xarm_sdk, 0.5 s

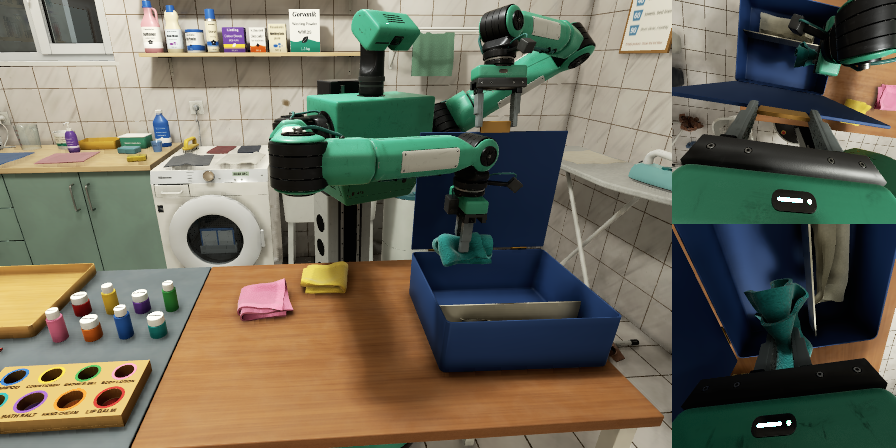R 486 -17 1004, -1 0 -100, 91 -41 -1, 19. L 411 120 1253, 21 -10 -97, -41 -91 0, 70. Base. Camera 1072 -630 1391, -82 42 -39, 45 89 0
right.set_servo_cartesian([486.0, -17.1, 1004.3, -179.7, 0.2, 65.5])
right.set_gripper_position(149)
left.set_servo_cartesian([410.6, 119.8, 1253.3, 180.0, -13.6, -24.4])
left.set_gripper_position(538)
base.move(0.0, 0.0, 0.0)

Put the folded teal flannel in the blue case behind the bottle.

right.set_servo_cartesian([511.5, 78.9, 993.8, -179.7, -0.1, 65.7])
right.set_gripper_position(109)
left.set_servo_cartesian([410.5, 120.5, 1254.4, 180.0, -13.8, -24.6])
left.set_gripper_position(499)
base.move(-0.1, 0.0, 0.0)
